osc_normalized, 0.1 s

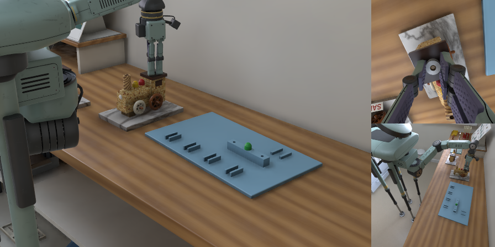R 689 281 141, 0 0 -100, -25 -97 0, 20. Base. Camera -169 -967 632, 56 72 -41, 79 -62 1

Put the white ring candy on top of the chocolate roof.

[0.000, 0.000, 0.003, 0.000, 0.000, 0.000, 0.43, 0.000, 0.000, 0.000]
